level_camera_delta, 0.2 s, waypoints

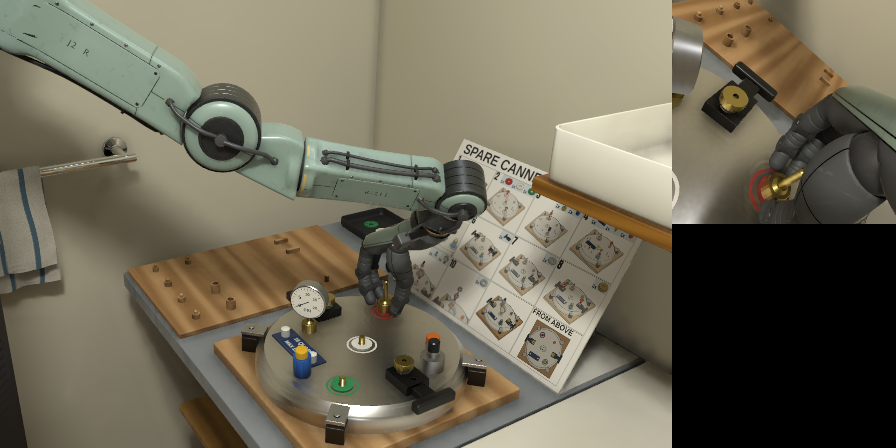R 97 618 1074, 0 100 0, -60 0 80, 30, tips 20 32 149, 31 81 150, 8 80 150, -13 49 79. Base. Camera 696, 1 41 91, 100 -3 0

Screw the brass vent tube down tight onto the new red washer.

R500500500500500500491t500504500i500496500m500495500r500500499 B500500500
